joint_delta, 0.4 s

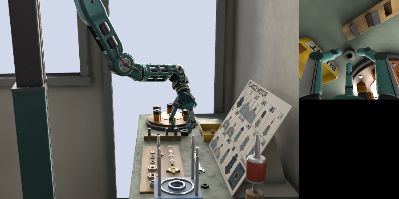R joints -14 19 65 -40 -85 -88, 490 29 31, 0 0 -100, -27 96 0, 47, tips 0 -32 152, 28 16 152, -27 16 152. Torso joints 777. Camera -9 -1375 505, 23 95 -23, 97 -24 -2

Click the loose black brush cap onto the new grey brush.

R500508452497531526483t500510498i488493497m512493497
